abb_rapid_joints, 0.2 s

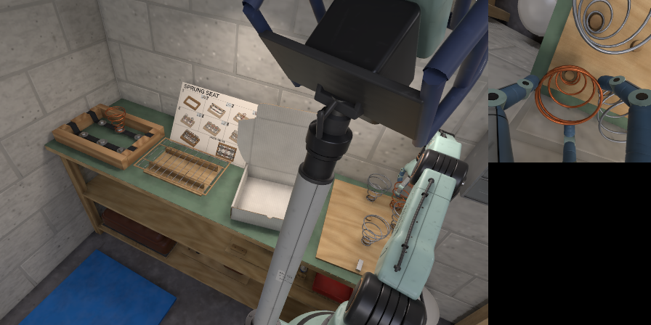R joints 11 58 46 1 69 -98, 653 -130 899, -1 -1 -100, 6 100 -1, 90, tips 0 -54 147, 45 25 147, -46 26 147. Torso joints 277. Base. Camera -363 202 1715, 69 26 -67, 41 -91 7
MoveAbsJ [10.8,58.1,45.8,0.9,68.9,-97.7], vmax, fine, tool0;
g_MoveTo 89.6;
Set_thumb [0.0,-54.3,146.6];
Set_index [44.6,25.5,146.7];
Set_middle [-45.8,26.2,146.8];
Set_torso [277.3];
Set_base [0.0,0.0,0.0];

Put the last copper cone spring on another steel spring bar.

MoveAbsJ [10.8,57.1,45.6,0.9,70.1,-97.7], vmax, fine, tool0;
g_MoveTo 74.4;
Set_thumb [0.0,-51.5,146.6];
Set_index [40.2,23.0,146.6];
Set_middle [-41.0,23.7,146.8];
Set_base [0.0,0.2,0.0];
